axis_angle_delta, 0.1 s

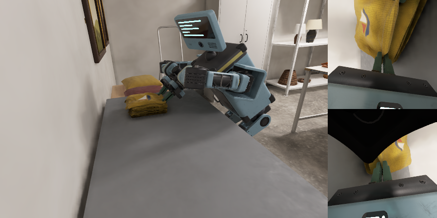R 496 -43 71, 72 38 -58, 62 1 78, 6. L 492 82 72, 79 9 -61, -61 1 -79, 6. Base. Camera 683 1120 483, -16 -90 -41, -98 20 -6

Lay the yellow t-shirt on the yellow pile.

right position: 0.1 0.0 0.2; rotation: -0.45 -0.65 0.62 0.1; gripper: 2.1
left position: 0.1 0.0 0.2; rotation: -0.49 -0.87 0.00 0.5; gripper: 3.5
base: 0.0 0.0 0.0
